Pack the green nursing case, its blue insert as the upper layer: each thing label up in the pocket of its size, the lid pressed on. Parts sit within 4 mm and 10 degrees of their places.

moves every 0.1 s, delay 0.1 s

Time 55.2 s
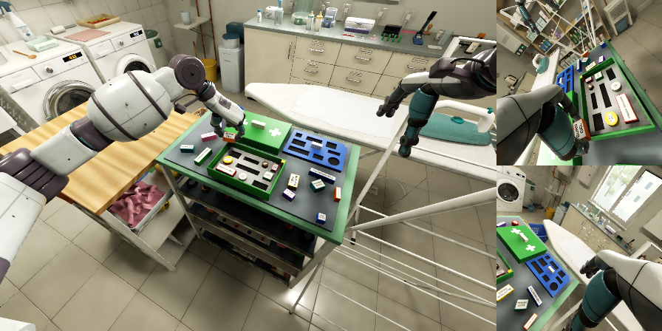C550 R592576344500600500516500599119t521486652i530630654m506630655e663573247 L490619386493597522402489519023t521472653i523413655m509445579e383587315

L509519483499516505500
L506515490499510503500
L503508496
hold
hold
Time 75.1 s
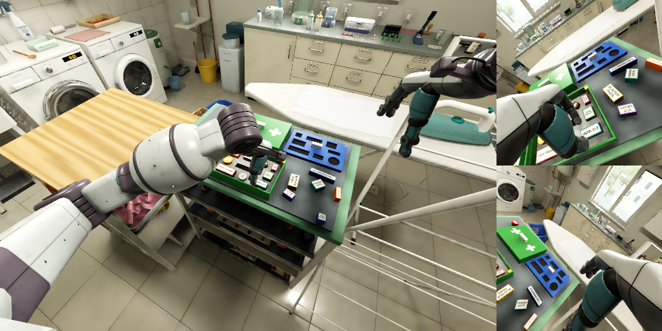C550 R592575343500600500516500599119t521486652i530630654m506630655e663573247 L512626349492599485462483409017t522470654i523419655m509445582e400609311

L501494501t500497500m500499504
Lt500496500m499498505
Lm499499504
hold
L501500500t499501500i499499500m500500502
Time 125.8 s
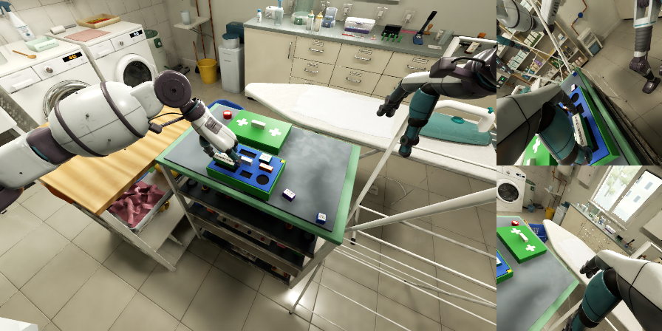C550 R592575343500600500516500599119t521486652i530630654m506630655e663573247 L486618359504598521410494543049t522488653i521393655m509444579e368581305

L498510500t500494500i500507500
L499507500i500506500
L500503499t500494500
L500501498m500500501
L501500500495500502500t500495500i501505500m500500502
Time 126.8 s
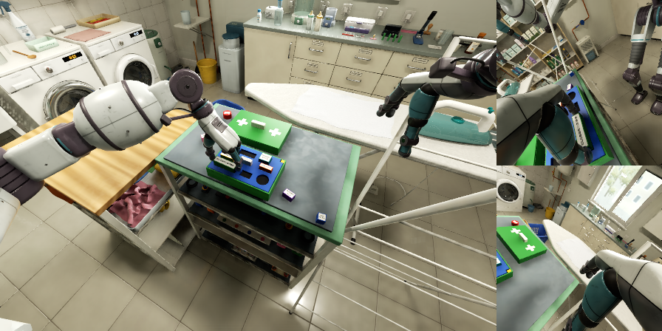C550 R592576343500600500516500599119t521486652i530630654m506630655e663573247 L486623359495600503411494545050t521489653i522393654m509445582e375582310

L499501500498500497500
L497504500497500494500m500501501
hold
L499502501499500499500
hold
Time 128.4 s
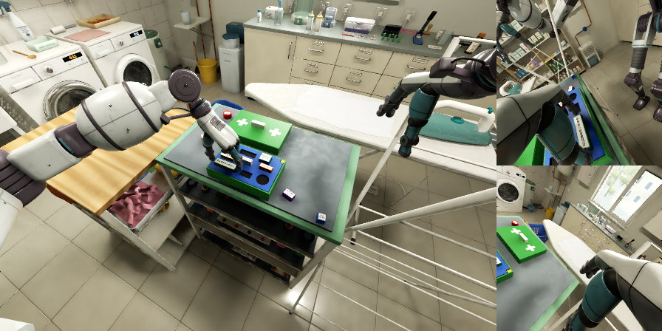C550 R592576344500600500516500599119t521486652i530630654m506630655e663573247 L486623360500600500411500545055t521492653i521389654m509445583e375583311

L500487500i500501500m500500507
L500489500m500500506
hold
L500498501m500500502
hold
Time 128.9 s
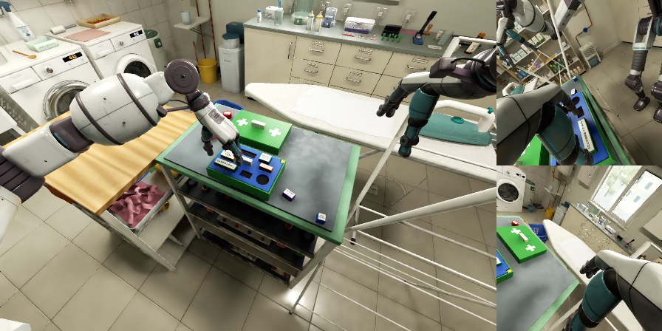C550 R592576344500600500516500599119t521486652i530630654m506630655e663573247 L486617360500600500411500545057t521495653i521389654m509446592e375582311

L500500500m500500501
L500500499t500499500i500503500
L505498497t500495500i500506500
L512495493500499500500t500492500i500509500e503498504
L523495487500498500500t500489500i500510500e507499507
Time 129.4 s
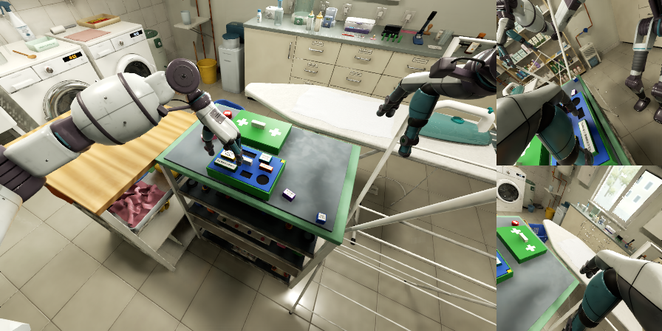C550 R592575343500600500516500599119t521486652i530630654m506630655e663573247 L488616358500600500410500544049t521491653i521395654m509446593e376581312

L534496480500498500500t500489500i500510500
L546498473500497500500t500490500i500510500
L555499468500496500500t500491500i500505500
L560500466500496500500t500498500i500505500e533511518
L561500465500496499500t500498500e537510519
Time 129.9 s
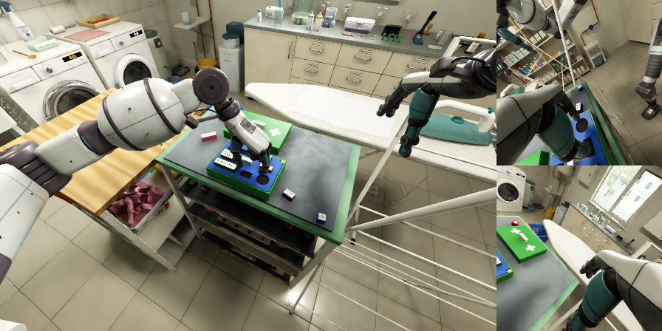C550 R592575343500600500516500599119t521486652i530630654m506630655e663573247 L510615345499600500408499539030t521477653i522407654m509446593e385584318

L561499464500496499500t500500499i500501500e541511518
L561501463500496499500t500495499i500504499m500500497e545513518
L560505464500496499500t500498500i500501500m500499500e548514515
L558511466500497499500i500502500m499500500e548516511
L550517472501497499500i500499501m500500502
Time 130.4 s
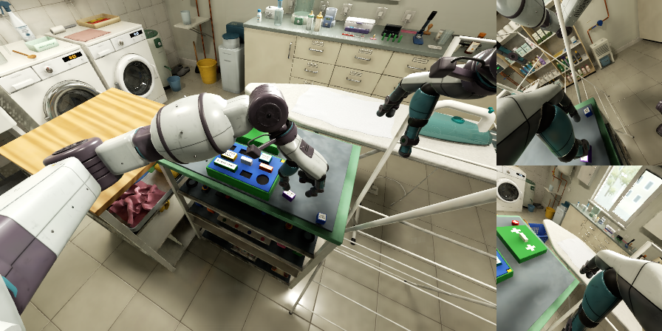C550 R592575343500600500516500599119t521486652i530630654m506630655e663573247 L543616325499600499405499532025t521474653i522411654m509445592e409591328

L539524477501497499500
L526522484500498499500i500499500
L515517490
L507510496
hold
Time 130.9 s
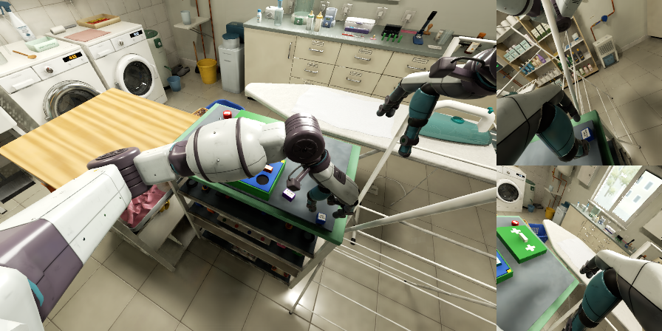C550 R592576344500600500516500599119t521486652i530630654m506630655e663573247 L559627315499600499404499529026t521474653i522410655m509446593e426599329

hold
hold
L500510500t500497500i500503500
L500519500500501500500t500495500i500505500
L499519500
L499513501t500496500i501505500
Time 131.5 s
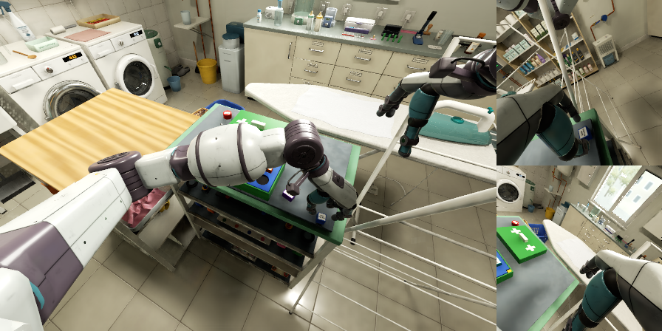C550 R592576344500600500516500599119t521486652i530630654m506630655e663573247 L559631315499600499404499530022t521472653i522412655m509446593e426601327

L500508500500501500500t500496500i501505500
hold
Lt500496500i500504500
Lt500496500i500504500
Lt500496500i500504500
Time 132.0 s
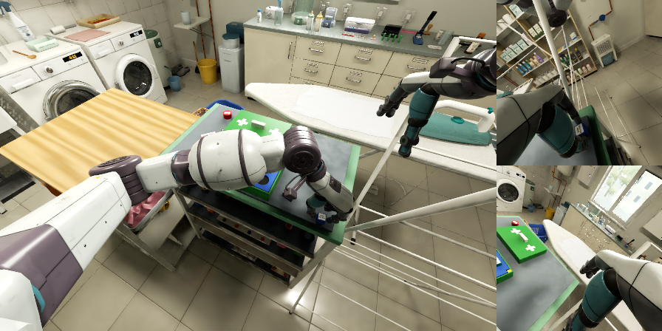C550 R592576344500600500516500599119t521486652i530630654m506630655e663573247 L559635315499600499405500531014t522466653i523419655m509446593e425603326

L500499501t500496500i501504500
L500492501t499500500i500501500
L499483501t500496499i500504499m500500499
L495471504501500500500t501492498i501508498m500501496
L489463509t501490497i501510497
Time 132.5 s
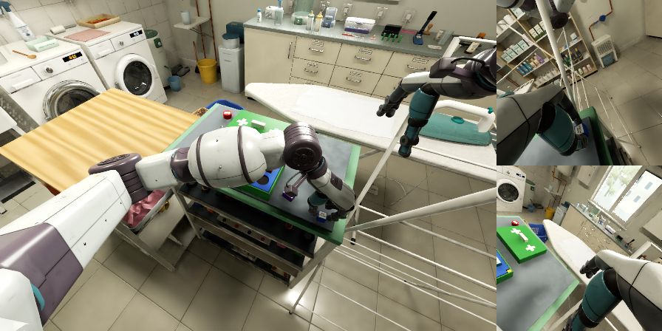C550 R592576343500600500516500599119t521486652i530630654m506630655e663573247 L559630316499600500405499531009t521463653i523422655m509446593e425599328

L480461518502501501500m500500496
L472466526503501502500t501490497i502510497m500500496
L464476534504501502500m500500496e470475504
L457488539505502502500m500500496e464478499
L453496543505502503500t501490498m500500496
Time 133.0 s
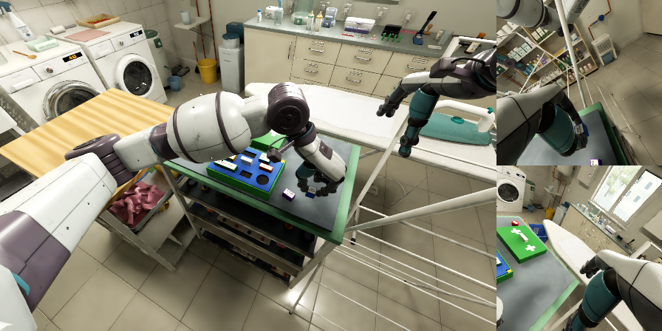C550 R592576344499600500516500599119t521486652i530630654m506630655e663573247 L547613328498600505405496532007t522462653i524423655m509446586e416589331

L453499543505502503500
L453500544506502503500m500500496
L453500544506501503500
L453500544506501504500
L453500543506502504500m500498498
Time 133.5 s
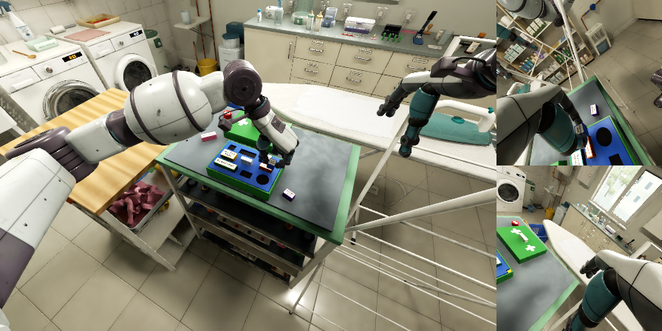C550 R592575343499600500516500599119t521486652i530630654m506630655e663573247 L521612352494599516407489534007t521462653i524423655m509446580e396581326

L454501542505502503500e476486491
L456503541505501503500e479487491
L463508535505501503500
L471513527504501502500
L480514518503500502500
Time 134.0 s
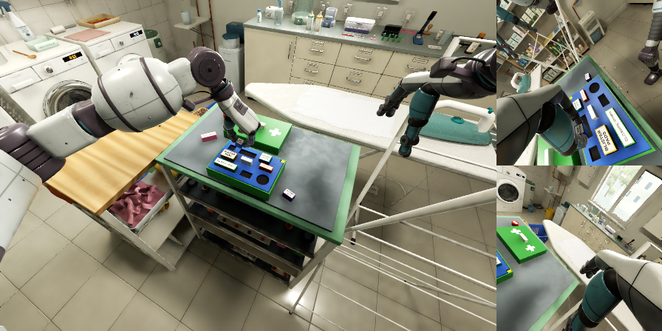C550 R592576344500600500516500599119t521486652i530630654m506630655e663573247 L496614376490596526409481536008t521462653i524423655m509444578e383576320

L488511511
L495506505501500501500
hold
hold
hold
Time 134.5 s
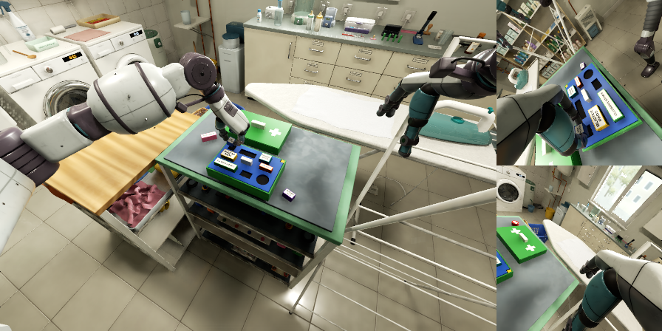C550 R592576343500600500516500599119t521486652i530630654m506630655e663573247 L491618381489595528409479536008t521462653i524423655m509444578e382577319

L500506499t502491498i500509498
L501510499t502492498i500507498
L500510499t502493498
L500507500i501506499
L500504499501500499500t501494499m500500501
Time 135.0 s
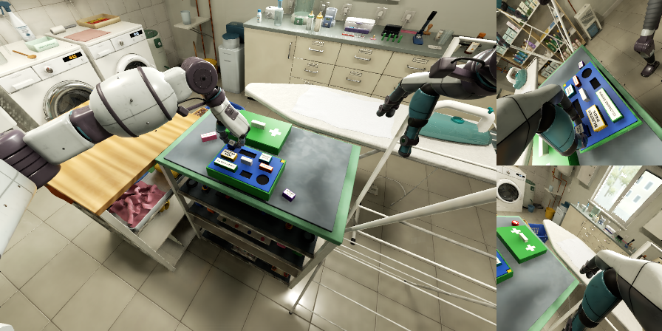C550 R592576343500600500516500599119t521486652i530630654m506630655e663573247 L491621381489595528409479535008t522462653i523423655m509444578e382578319

L500501498500500500500t501495499
L500500500495500503500i501506498m500501502
L502501504490499505500m500501502
L504501505488499506500t500495499
L504501505488500506500i500505499m500500501
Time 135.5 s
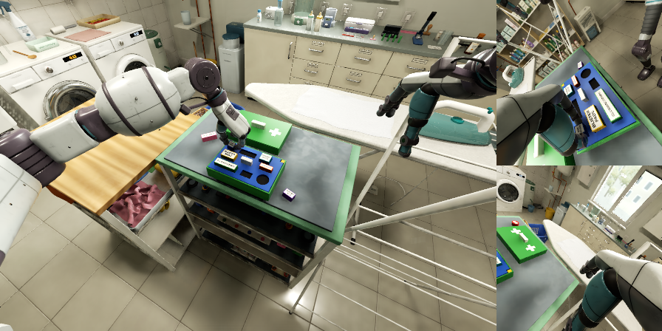C550 R592575344500600500516500599119t521486652i530630654m506630655e663573247 L491622381485597522410478536008t523463653i524423655m509445580e386578321

L503500503493500504500
L501500501497500501500m500500501
L497500501497500495500t501496499
L495501502495500489500m500500501e491506492
L494502503493500487500m500500501e490508490
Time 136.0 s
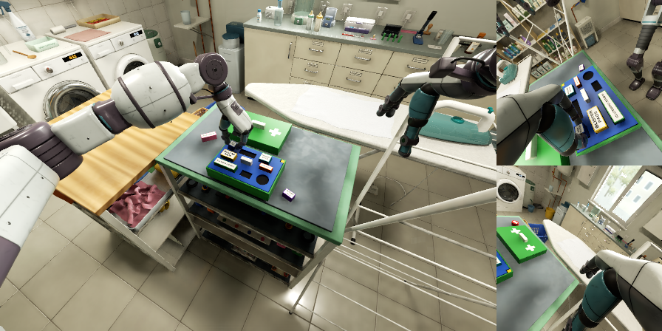C550 R592576344500600500516500599119t521486652i530630654m506630655e663573247 L492623382483598509410481540009t522463653i523422655m509445582e391578325

L494502504493500487500e492510491
L497502502496500492500
hold
hold
hold
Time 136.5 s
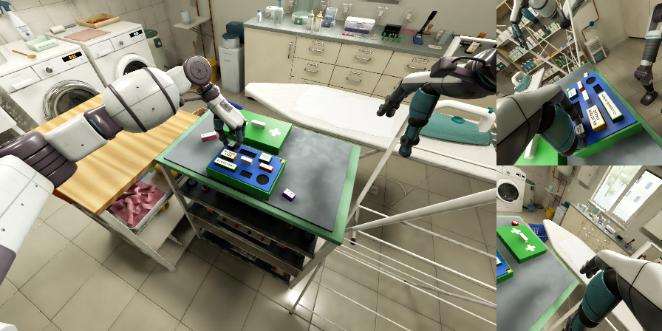C550 R592575343500600500516500599119t521486652i530630654m506630655e663573247 L491623382500600500409500540009t523463653i523422655m509445582e388581321

L500500500
hold
Lt500498499i500502499
L500501500t499500500i500501500
Lt500501500i500499500
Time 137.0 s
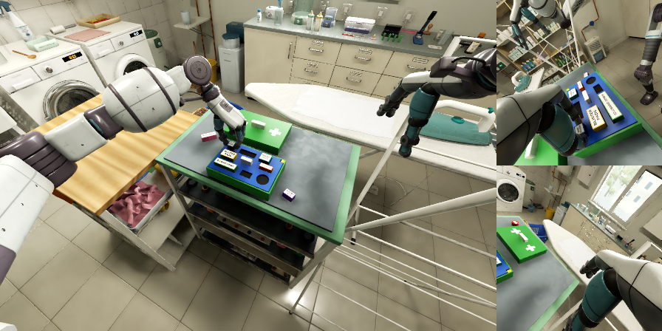C550 R592575343500600500516500599119t521486652i530630654m506630655e663573247 L490623382499600500409499540009t522463653i523422655m509445582e388581321

hold
Lt501501500i500499500
L500499500i500498500
L500498500t500505500i499495500
L500496500t499508500i499491500m500501504
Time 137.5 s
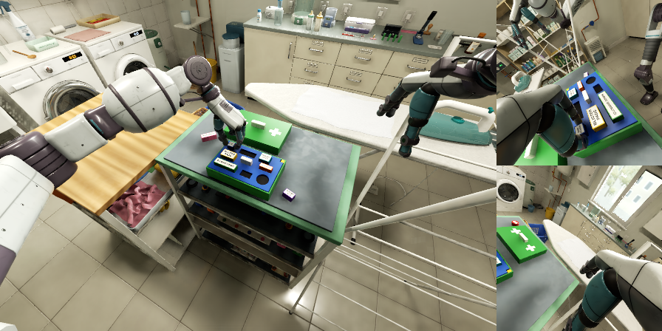C550 R592575343500600500516500599119t521486652i530630654m506630655e663573247 L490624382499600500409499540012t523465653i523420655m509445582e388581321

L500494500t499511500i499490499m500502505
L500493500t500511500i499489499m500501505
L500494501500499499500t500511500i499489500m500499506
L500495504500498499500t499509500i499491500
L498497513500496500500t500504500m500499504
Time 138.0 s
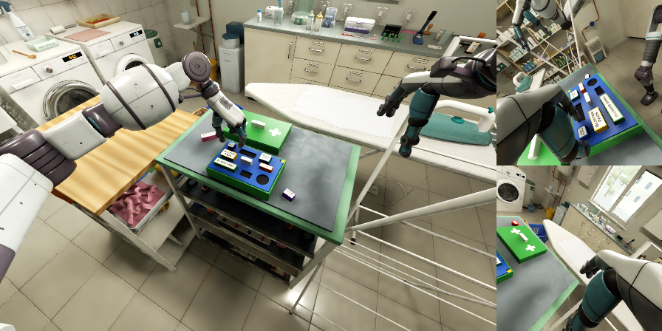C550 R592575343500600500516500599119t521486652i530630654m506630655e663573247 L490621382500600500408500540033t522479653i522405654m509446589e388580322

L496499524500492500500
L495500538500486500500
L493500551500481500500e512493510
L491500561501478500500e515491513
L490500566501476500500e520491515
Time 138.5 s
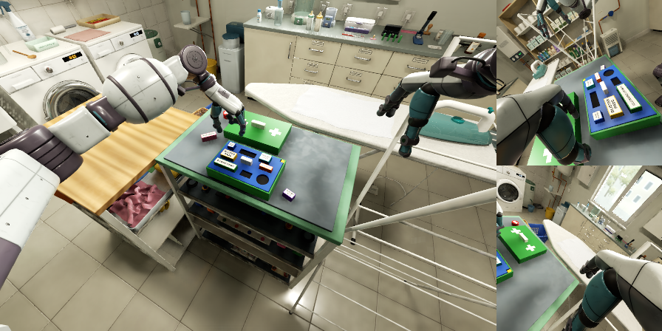C550 R592575343500600500516500599119t521486652i530630654m506630655e663573247 L488620399500600499402500520040t522483653i521400654m509445593e392579325

L490502567501476501500e524491516
L490500568502476501500e527489517
L491506561502477500500e527492515
L493511551502481500500e525495512
L494515538503486501500
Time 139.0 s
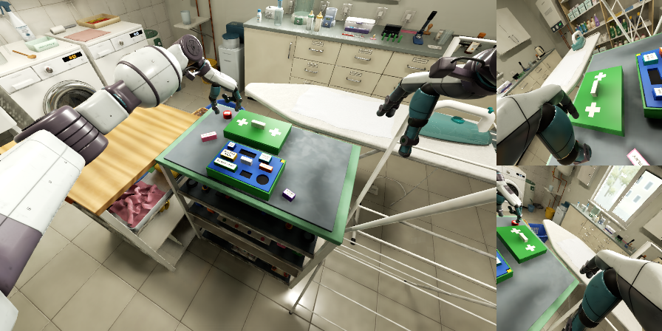C550 R592576344500600500516500599119t521486652i530630654m506630655e663573247 L483622437501600497404500473040t522483653i521400654m509445593e410573335

L496515524503491501500
L498509513502495501500
L499504505
hold
hold
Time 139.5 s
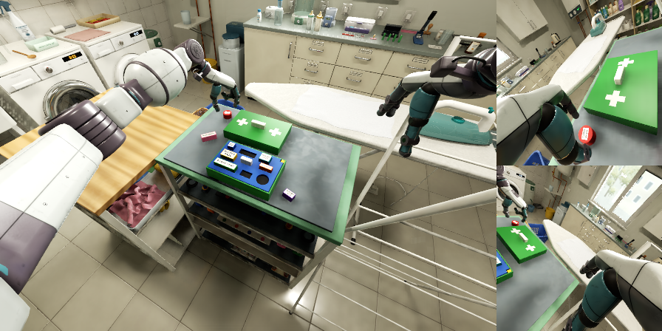C550 R592575343500600500516500599119t521486652i530630654m506630655e663573247 L482626446500600499407500462040t522483653i521400654m509445593e415573337

L500510500t499497500i500502500
L500519500t499494500i500505500
L500520500t500494500
L500513501i500505500
L500507500t500497500i500505500
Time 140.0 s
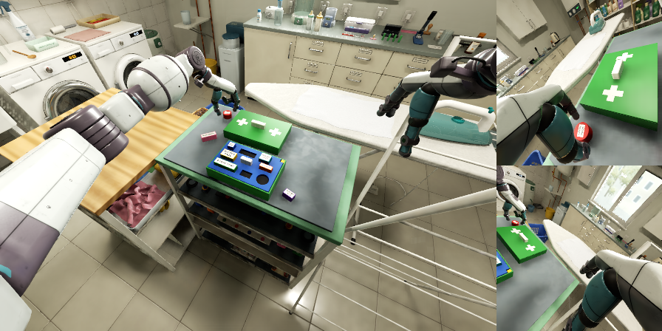C550 R592575343500600500516500599119t521486652i530630654m506630655e663573247 L482633446500600499407500462032t521478653i521404654m509445593e416576336

Lt500497500
L500501500t500497500i500505500
Lt500496500i500504500
Lt500496500i500504500
Lt500496500i500504500
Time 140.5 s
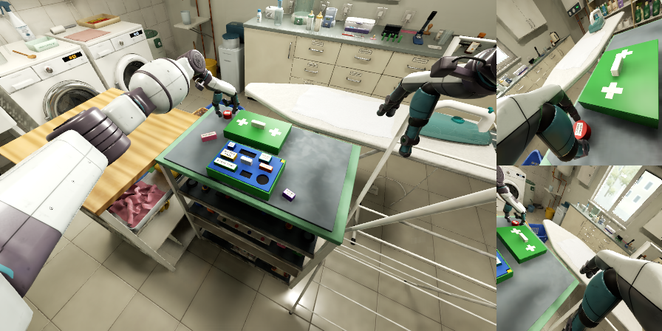C550 R592575343500600500516500599119t521486652i530630654m506630655e663573247 L482635446500600500407500462025t521474653i522411655m509445593e416577336

Lt500496500i500504500
L500498500t500496500i500505500
L500491500t500498500i500502500
L500482499t501495499i501506499m500500497
L502471493t501490498i501510498m500501496
